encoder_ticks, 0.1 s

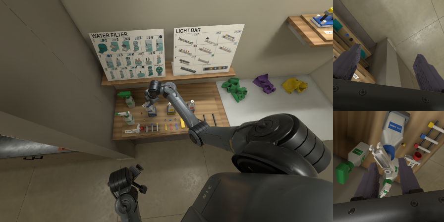R joints 18 3 18 81 -50 -80 -46, 571 -300 1130, 30 9 -95, -94 22 -28, 36. L joints -10 7 -31 120 3 -107 29, 310 91 1147, 0 0 -100, 0 100 0, 94. Torso joints 774. Base. Head -50 65. Camera 199 -47 1885, 28 -33 -90, -77 -64 0
2252,2079,2251,2971,1481,1133,1525,36,1930,2129,1700,3411,2077,828,2376,94,774,0,0,2048,1479,2782

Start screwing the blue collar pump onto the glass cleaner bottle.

2383,2132,2194,2761,1427,1075,1416,36,1930,2129,1701,3411,2077,827,2376,94,774,0,0,2048,1480,2782
